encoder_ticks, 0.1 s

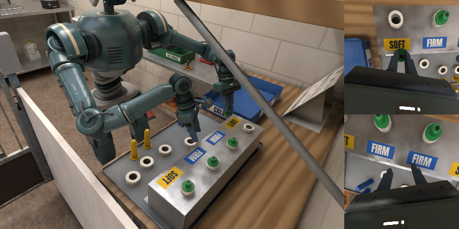R joints 60 16 -59 95 -133 95 36, 517 -11 161, 33 16 -93, 45 -89 0, 50. L joints 61 43 -56 103 -119 91 34, 527 200 180, 33 -8 -94, -26 -97 0, 18. Torso joints 472. Base. Camera 844 -551 690, -52 62 -58, 75 67 5
2727,2225,1376,3130,539,3125,2459,50,2744,2541,1415,3223,691,3085,2434,18,472,0,0,2048

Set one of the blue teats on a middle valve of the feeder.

2703,2203,1343,3196,532,3130,2476,50,2771,2495,1410,3135,653,3092,2481,12,472,0,0,2048
